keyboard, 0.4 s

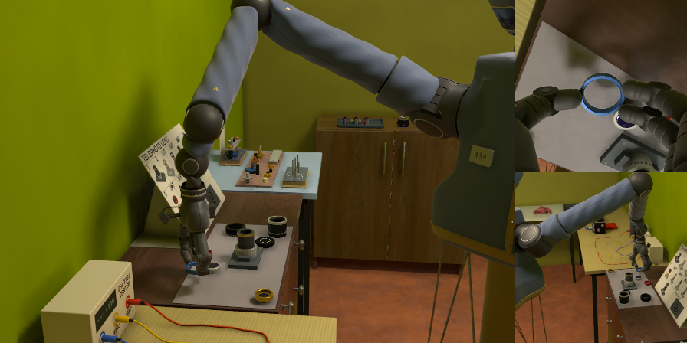R -153 630 1296, 0 100 0, -34 0 94, 43, tips 0 -33 159, 15 32 160, -15 32 161. Base. Camera 670, 0 29 96, 100 1 0

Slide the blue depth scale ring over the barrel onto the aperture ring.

> d53 r43 w58 x15 thumb 0 2 -1 index 0 -2 -1 middle 0 -1 -1
